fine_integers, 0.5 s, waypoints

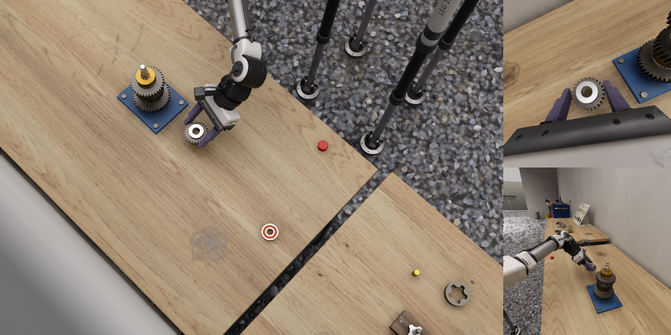R 772 -86 65, 66 -16 -73, -24 -97 0, 59. Base. Camera 1119 390 1528, -24 -20 -95, -69 72 2
77187,-8578,6493,28255,-3398,11108,5945,0,0,0

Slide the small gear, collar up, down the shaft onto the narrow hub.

77076,-19913,22198,27576,-5027,10992,4771,0,-2,0
